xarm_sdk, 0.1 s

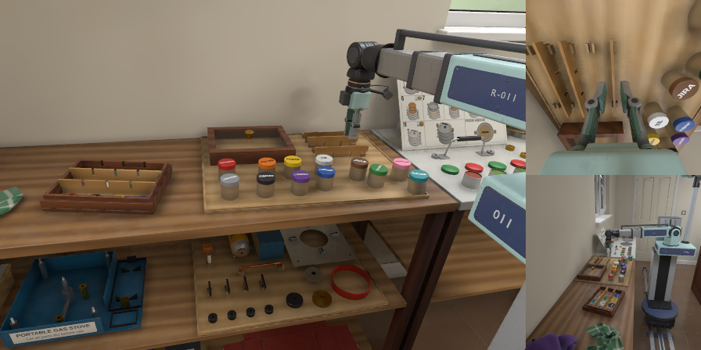R 125 -625 89, 0 0 -100, 7 100 0, 22. Base. Camera 641 278 487, -23 -84 -49, -97 24 4
arm.set_servo_cartesian([124.7, -624.5, 88.5, 179.9, -0.2, 175.8])
arm.set_gripper_position(195)
base.move(0.0, 0.0, 0.0)

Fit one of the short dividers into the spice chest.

arm.set_servo_cartesian([142.3, -626.2, 65.5, 179.9, -0.2, 176.3])
